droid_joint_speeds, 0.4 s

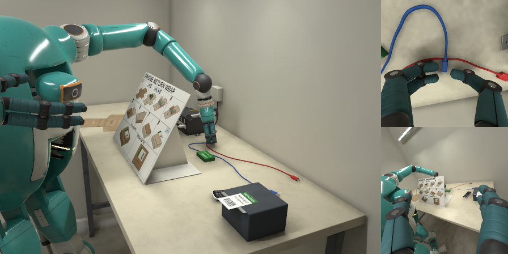R joints 22 42 40 109 -57 94 -112, 364 -309 361, 26 96 -9, 92 -28 -27, 126, tips 0 -75 146, 12 74 147, -12 74 147. L joints 75 83 -96 92 87 -48 -45, 468 459 11, 18 4 -98, -27 96 -1, 19, tips 0 19 130, 12 -18 131, -12 -18 131. Torso joints 481. Base. Camera 753 -762 497, -28 90 -32, 95 30 1

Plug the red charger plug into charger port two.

[0.00, 0.00, 0.00, 0.00, 0.00, 0.00, 0.00, 0.00, 0.000, 0.000, 0.000, 0.000, 0.000, 0.000, 0.000, 0.000, 0.000, -0.04, -0.02, -0.01, -0.01, -0.04, 0.05, 0.02, 0.85, 0.000, 0.000, 0.000, 0.000, 0.000, 0.000, 0.000, 0.000, 0.000, 0.000, 0.000, 0.000, 0.000]
